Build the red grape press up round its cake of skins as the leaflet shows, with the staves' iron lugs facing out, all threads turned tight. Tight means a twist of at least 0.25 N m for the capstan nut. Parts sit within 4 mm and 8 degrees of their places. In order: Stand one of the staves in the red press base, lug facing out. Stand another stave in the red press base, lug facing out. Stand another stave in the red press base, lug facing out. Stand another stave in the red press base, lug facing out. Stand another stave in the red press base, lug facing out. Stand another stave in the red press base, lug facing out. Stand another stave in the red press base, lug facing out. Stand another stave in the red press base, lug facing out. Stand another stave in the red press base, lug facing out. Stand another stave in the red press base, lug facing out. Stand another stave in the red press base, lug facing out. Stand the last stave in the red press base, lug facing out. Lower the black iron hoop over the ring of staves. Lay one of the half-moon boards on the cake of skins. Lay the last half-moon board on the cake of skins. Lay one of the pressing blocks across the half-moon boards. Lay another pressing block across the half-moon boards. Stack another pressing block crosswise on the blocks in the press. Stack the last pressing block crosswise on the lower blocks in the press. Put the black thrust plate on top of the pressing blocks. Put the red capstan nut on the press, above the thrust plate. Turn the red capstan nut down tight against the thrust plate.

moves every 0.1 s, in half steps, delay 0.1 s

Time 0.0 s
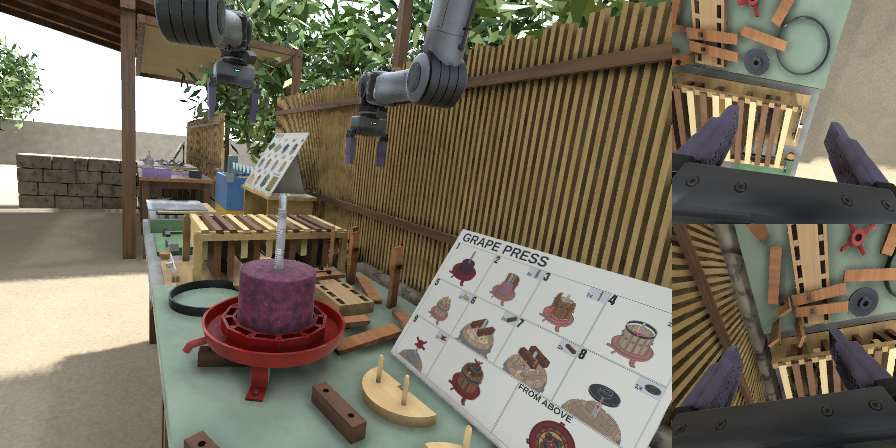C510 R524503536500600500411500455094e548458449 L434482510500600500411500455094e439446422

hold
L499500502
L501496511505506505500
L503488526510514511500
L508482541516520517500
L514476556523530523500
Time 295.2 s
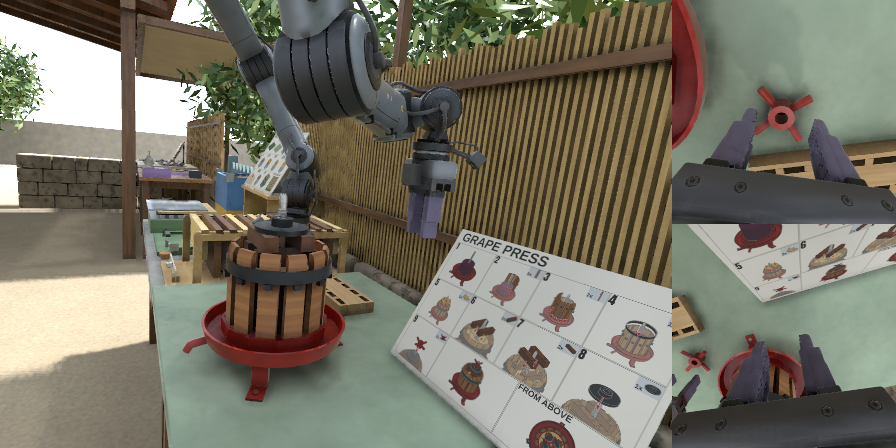C510 R544530423500600500534500406034e498476358 L482577484500600500487500599057e449447516

hold
L501500498
hold
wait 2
L510508501500500500506
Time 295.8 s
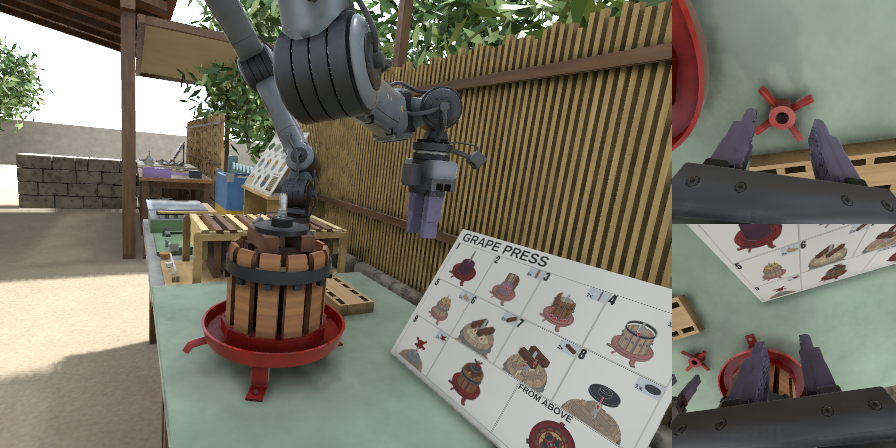C510 R544530423500600500534500406034e498476358 L482577483500600500487500599057e449447516

L520518504
L522534502
L516548503499500502500
L508556500
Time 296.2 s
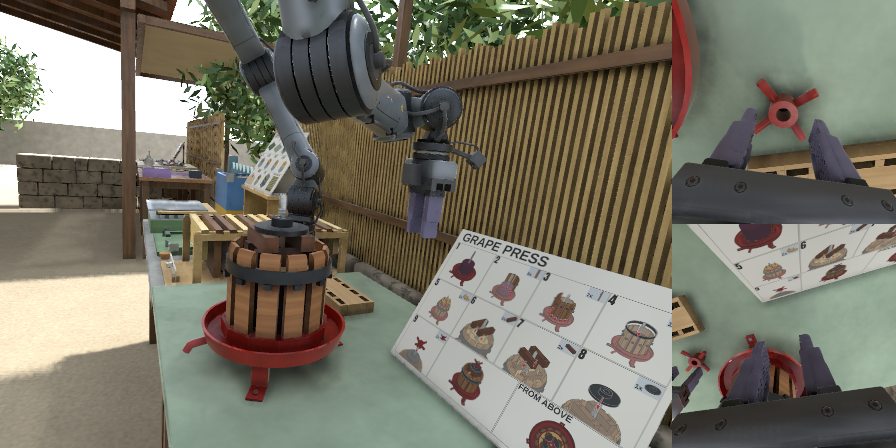C510 R544530423500600500534500406034e498476358 L486583484500600500487500599064e451450512

L502556501
L500542500
L500526500
L501512502
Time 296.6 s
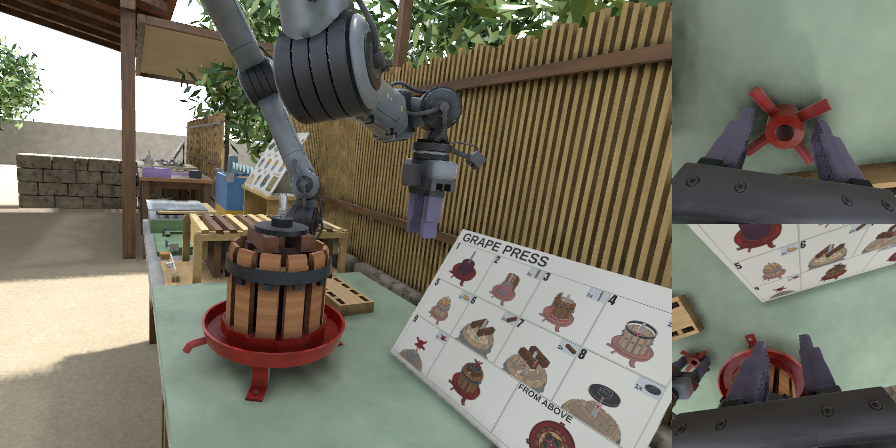C510 R544530423500600500534500406034e498476358 L486593484499600500487500599063e453458502

hold
L500500500
hold
L500500500500500500468
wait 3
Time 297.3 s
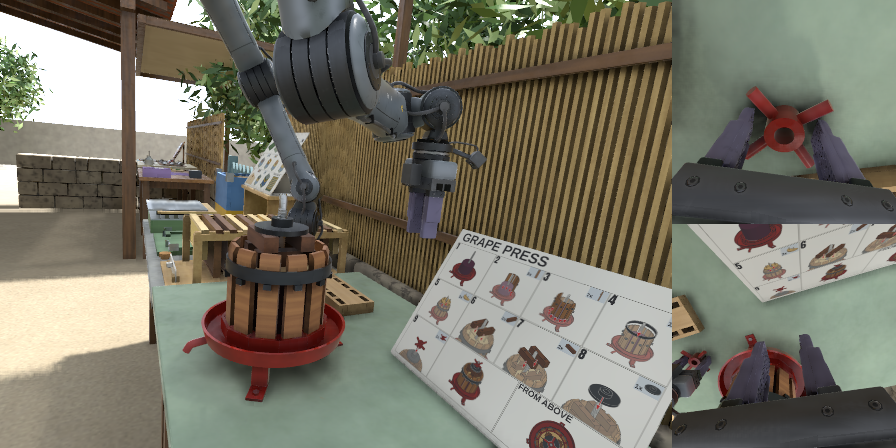C510 R544530423500600500534500406034e498476358 L486594484500600500487500599063e453459500

hold
hold
hold
hold
L500496500e507494504
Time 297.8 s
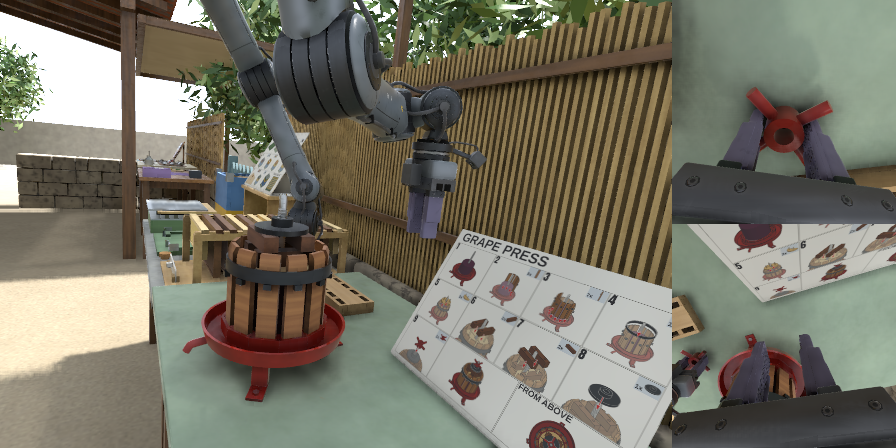C510 R544530423500600500534500406034e498476358 L486594484500600500487500599044e453459500

L500478500
L501454498
L500426492
L498406479e492446562
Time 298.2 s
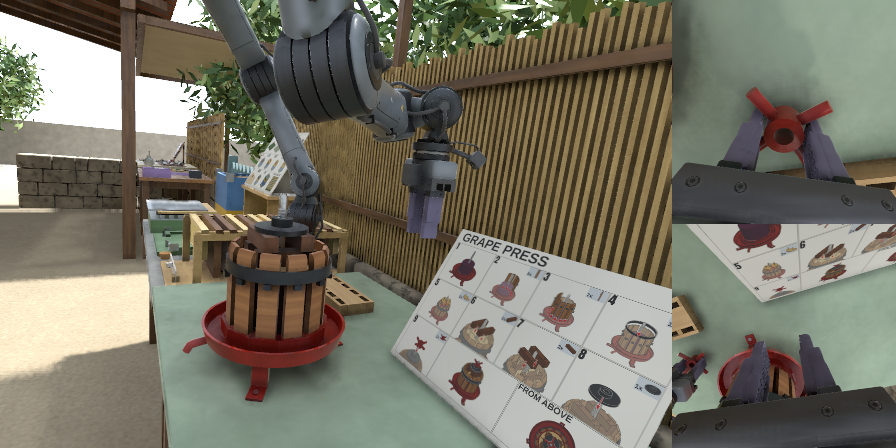C510 R544530423500600500534500406034e498477358 L486589484500600500487500599044e453455505

L497400466e494448555
L497402462e494456542
L496404457e497462532
L498404458500502500500e503464526
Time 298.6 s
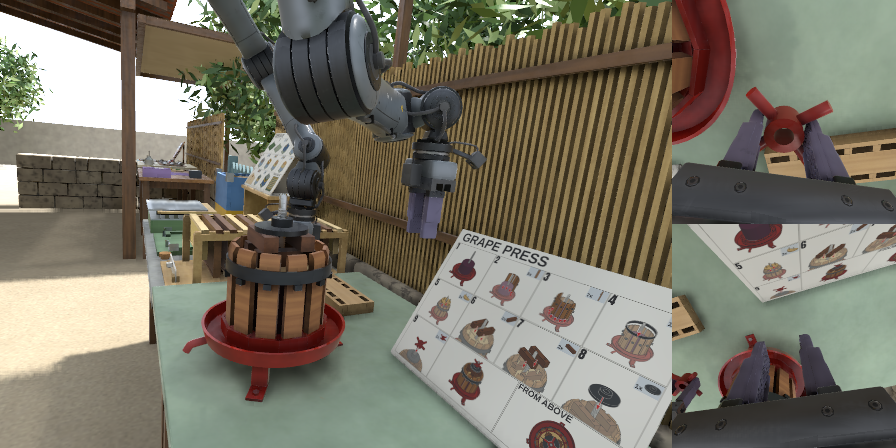C510 R544530423500600500534500406034e498476358 L485568477500600500487500599044e451444518

L496406457500508500500e509466519
L496406457500520500500e517466513
L494406455499540502500e529464506
L495408453499556502500e540462499
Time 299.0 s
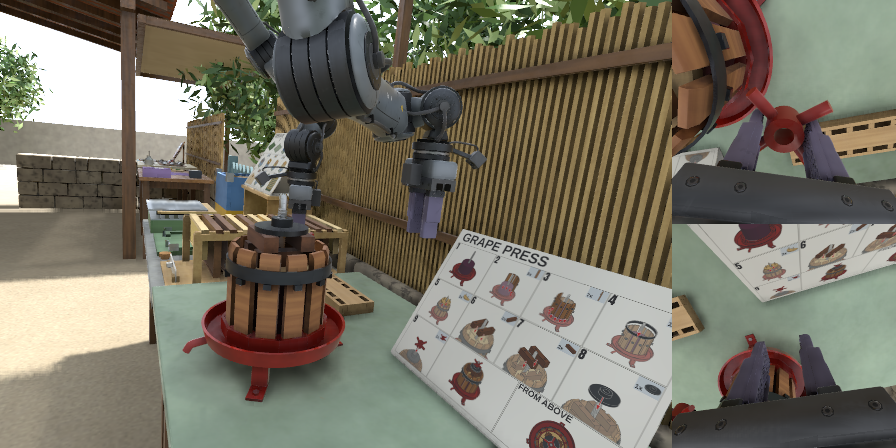C510 R544530423500600500534500406034e498476358 L485547468500600500494500600044e453436523

L496410449500568500500e548460493
L495412444500576500500e559460482
L495416438499578502500e567462470
L495422432499578502500e582450455
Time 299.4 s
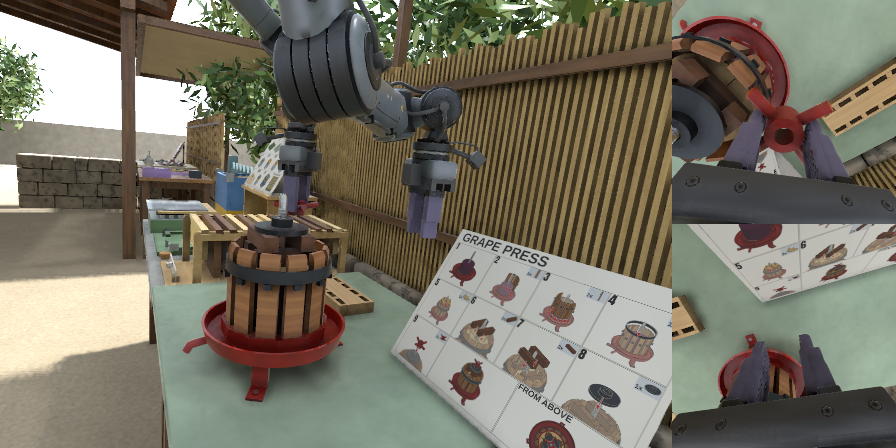C510 R544530423500600500534500406034e498477358 L483526457500600500543500590044e463427521

L492432421500578500500e601436432
L490446414502576501500e605436412
L489462409501568502500e589456401
L492480414499560502500e572464396
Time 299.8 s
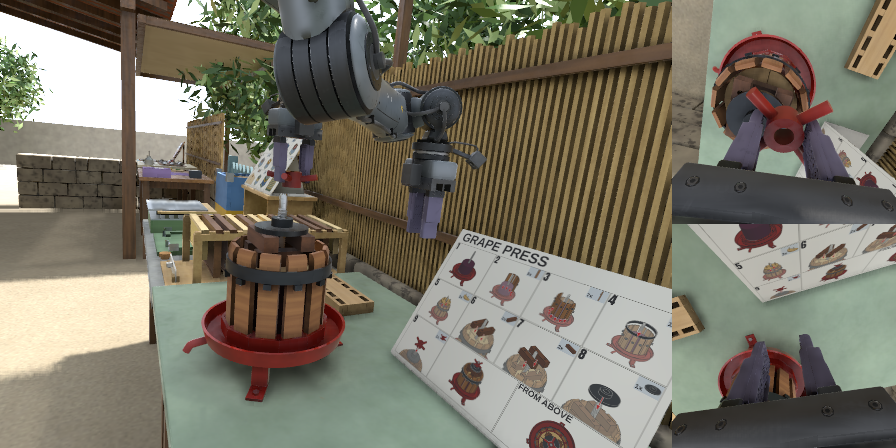C510 R544530423500600500534500406034e498476358 L482511440500600501586499550044e483415507

L495508446499538502500e542482433
L499526483500516500500e511508476
L500522500498504499500e496514499
hold
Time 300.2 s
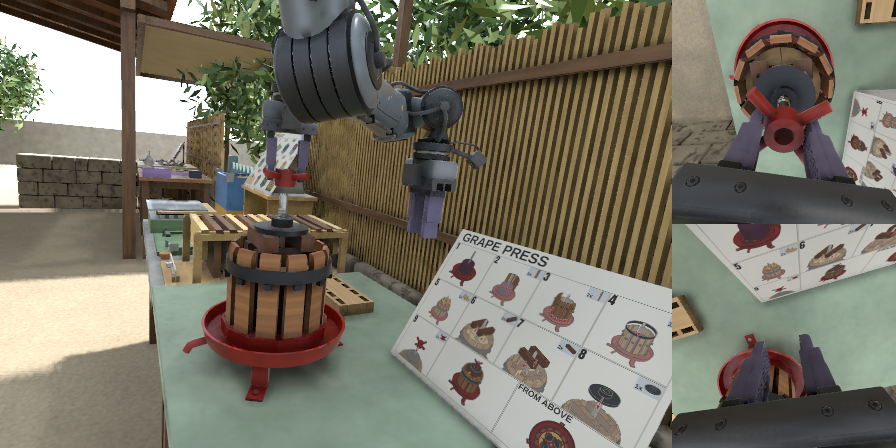C510 R544530423500600500534500406034e498476358 L481512428500600501598500522044e493412492

hold
hold
hold
L500500500
L498502501
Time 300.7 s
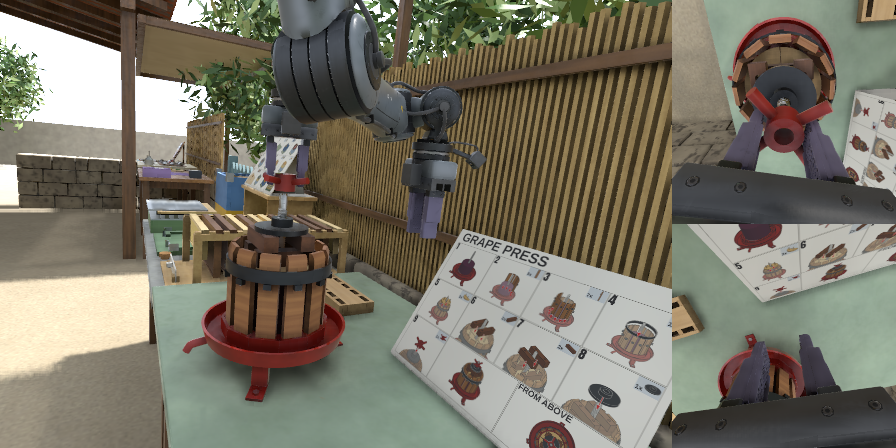C510 R544530423500600500534500406034e498476358 L480513428500600500598500522044e493412493

L498506501
L500508500
L502510501
L500510500
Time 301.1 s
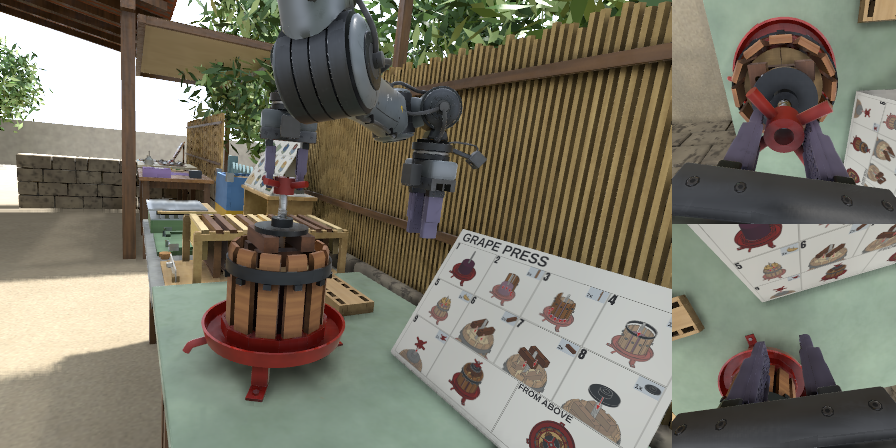C510 R544530423500600500534500406034e498476358 L480515428500600500598500522044e493413493

L498510499
L498510499
L500510500
L502508501
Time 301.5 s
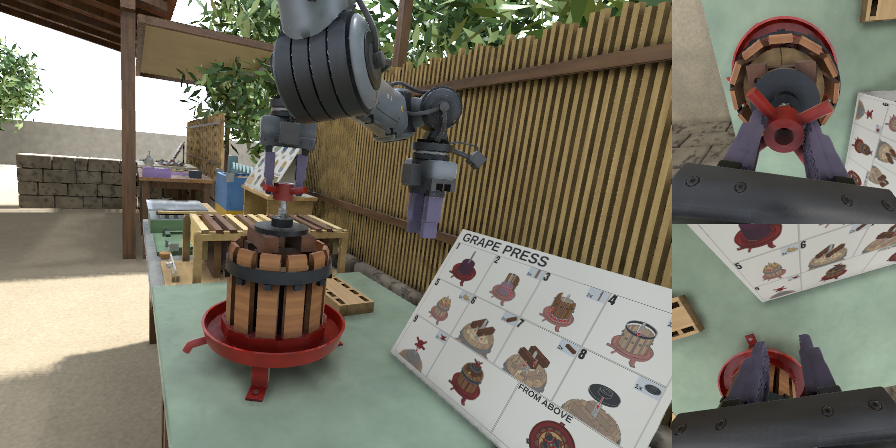C510 R544530423500600500534500406034e498476358 L480518428499600500598500522044e492415493

L502508501
L500510500
L500510500
L500508500
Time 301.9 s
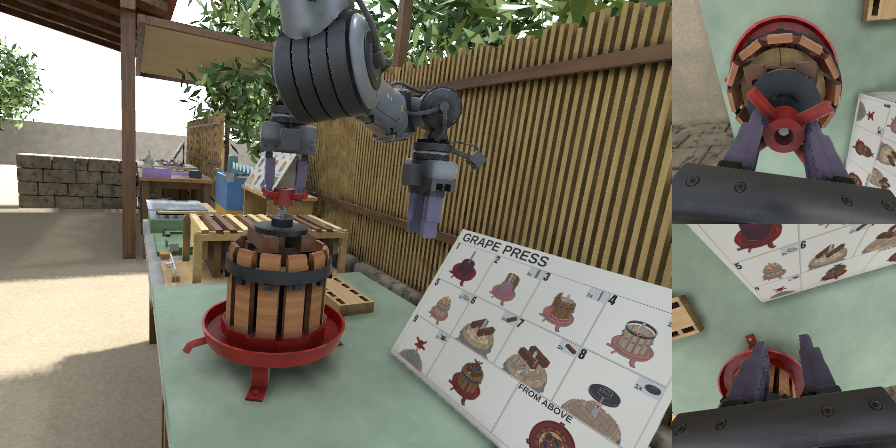C510 R544530423500600500534500406034e498476358 L480520428500600500598500522044e492417493

L500508500
L500510500
L500510500
L500498500
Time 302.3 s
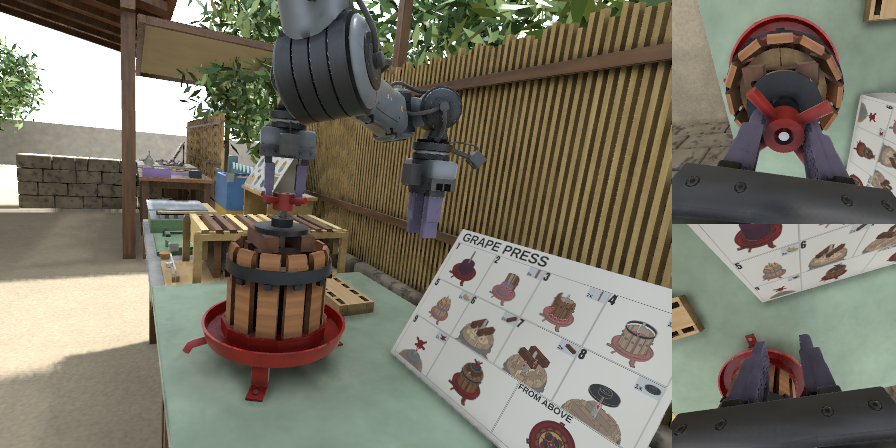C510 R544530423500600500534500406034e498476358 L480522428500600500598500522044e491418492

hold
hold
hold
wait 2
L500498500500522500500
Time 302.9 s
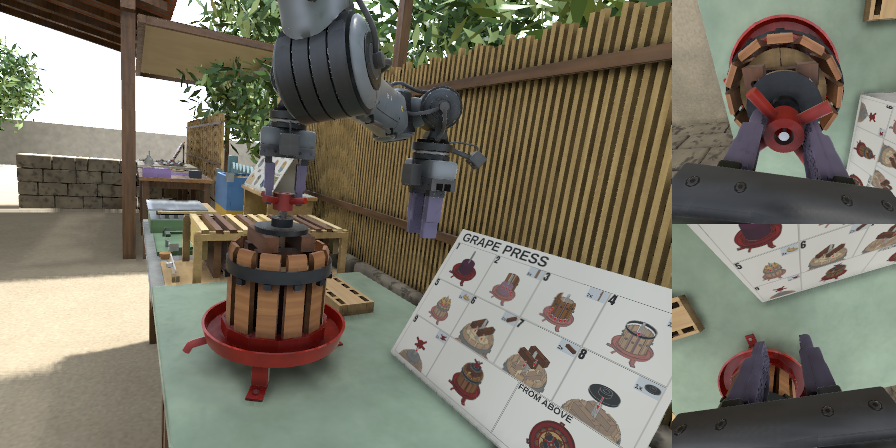C510 R544530423500600500534500406034e498476358 L480522428500600500598500522044e491419493

L500498500500546500500
L500498500500566500500
L500498500500578500500e514474487
L500498500500582500500
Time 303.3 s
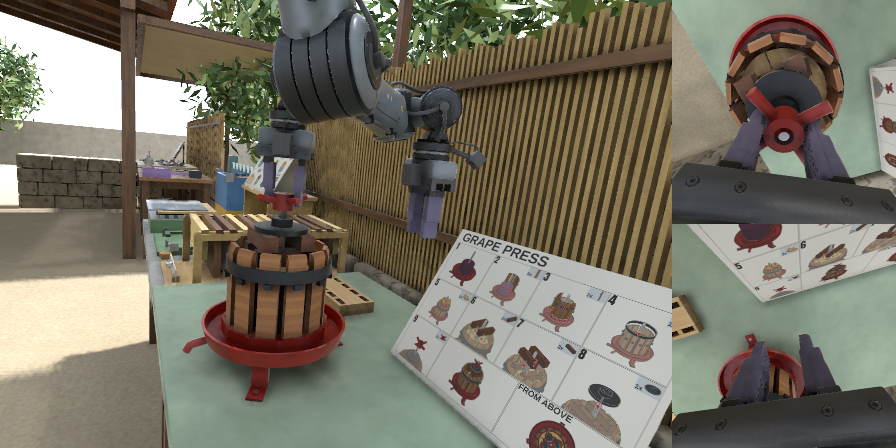C510 R544530423500600500534500406034e498476358 L480522428500600501598500483044e493416491

L500498500500584500500
L500498500498586499500e512472481
L500498500498586499500
L500498500501584498500e504492493
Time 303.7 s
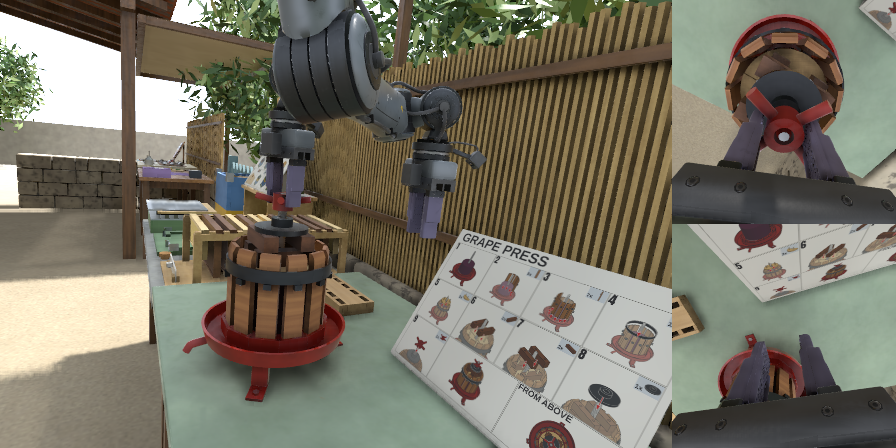C510 R544530423500600500534500406034e498476358 L480522428500600501568500426043e496411487

L500498500499584498500
L500498500498584499500e498498499
L500498500498586499500e494506507
L500498500498586499500
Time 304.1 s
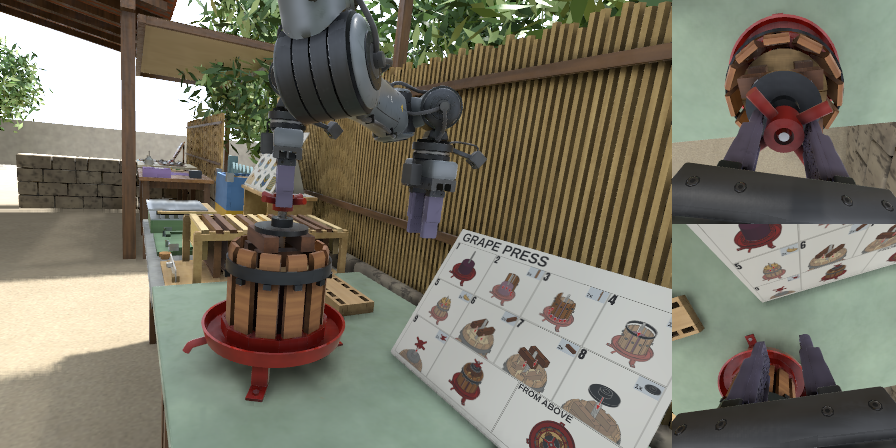C510 R544530423500600500534500406034e498476358 L480522428500600500509500400043e497409486

L500498500498582499500e496502505
L500498500498570499500
L500498500498554499500
L500498500498530499500
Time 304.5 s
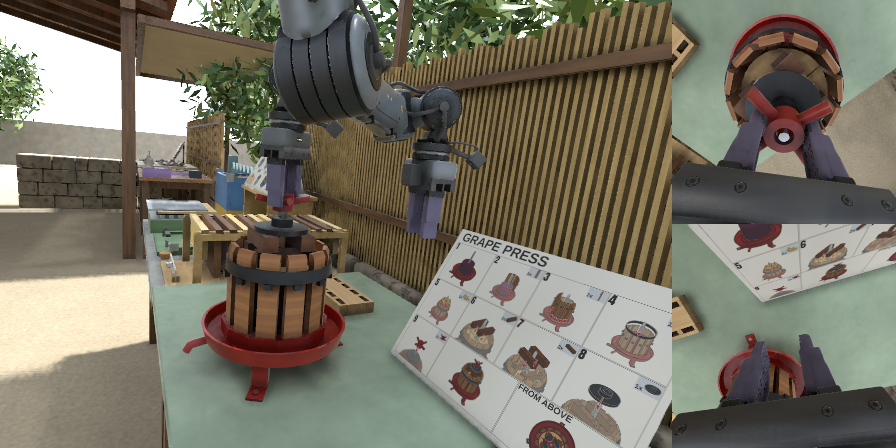C510 R544530423500600500534500406034e498477358 L480522428500600500454500411043e496409486

hold
hold
L500500500498500499514
hold
hold
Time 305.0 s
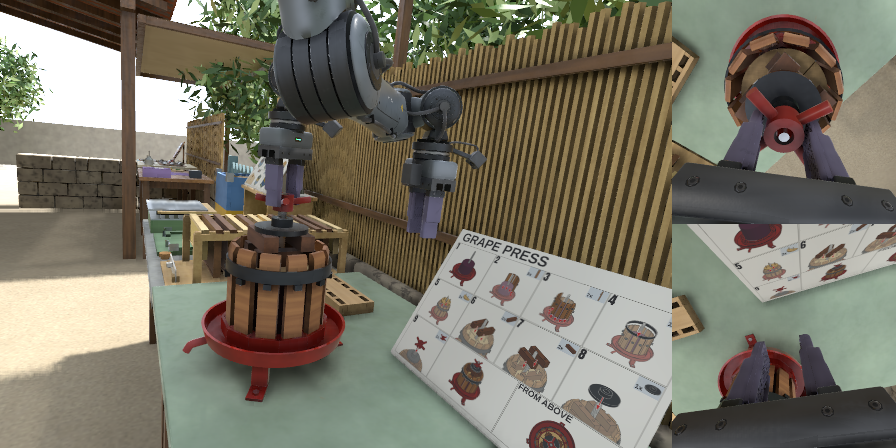C510 R544530423500600500534500406034e498476358 L480522428500600500446500416043e497408485

hold
L500498500
L500490500
L502480501
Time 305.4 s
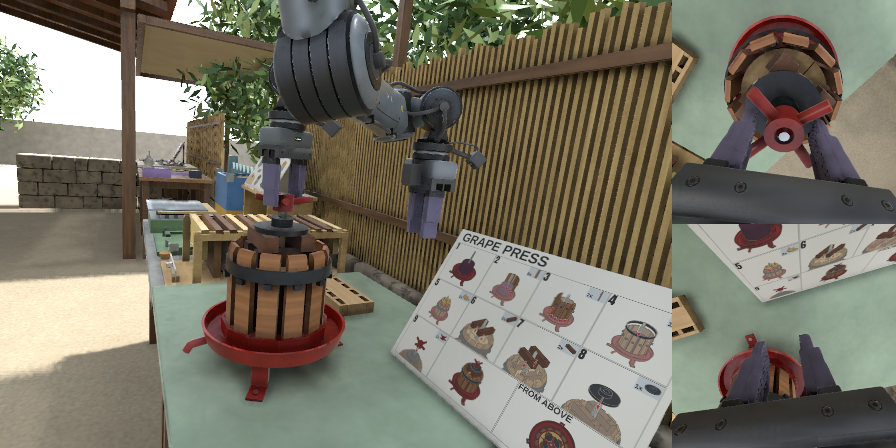C510 R544530423500600500534500406034e498476358 L480522428501600499446500416057e497408486

L507472496
L515472490
L524482482
L526494481
